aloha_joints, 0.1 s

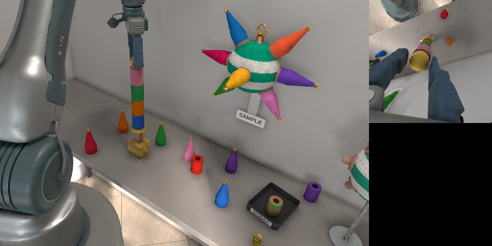R joints -25 32 82 0 65 61, 588 259 411, 1 0 -100, 59 81 0, 49. Torso joints 312. Base. Camera -108 -385 799, 70 43 -57, 56 -83 7
[-0.436, 0.565, 1.431, -0.004, 1.134, 1.070, 0.55, 0.312, 0.000, 0.000, 0.000]

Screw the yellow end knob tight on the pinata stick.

[-0.448, 0.544, 1.466, -0.001, 1.121, 0.565, 0.55, 0.312, 0.000, 0.000, 0.000]
